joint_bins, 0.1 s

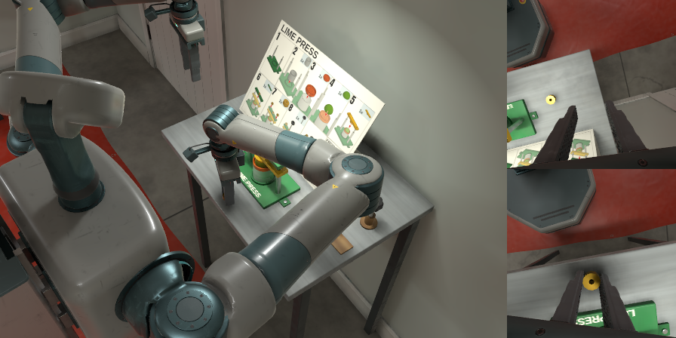R joints 82 -4 -98 102 -100 84 -47, 423 157 14, 0 0 -100, 42 91 0, 26. L joints 107 70 -100 108 97 -94 25, 534 452 189, 0 0 -100, 22 98 0, 47. Torso joints 661. Base. Camera -43 -534 1078, 41 51 -76, 77 -63 -1

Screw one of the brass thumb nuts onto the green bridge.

129 128 129 128 130 129 126 0 128 128 128 128 128 128 128 95 128 128 128 128
